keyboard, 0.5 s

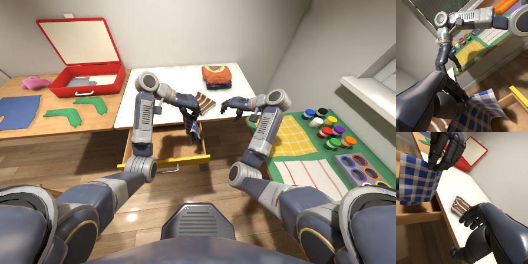R 154 497 454, -19 97 15, -76 -24 61, 52, tips 15 13 125, 21 80 126, 4 81 125, -12 81 121, -27 83 109. L -22 452 398, 21 98 2, -97 21 -10, 0, tips 16 -39 125, 21 -53 126, 4 -52 126, -12 -47 121, -27 -49 109. Base. Head 0 54. Camera 1351, 0 82 58, 100 0 0

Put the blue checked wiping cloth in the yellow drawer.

R> d32 r3 w17 L> d26 r11 w2
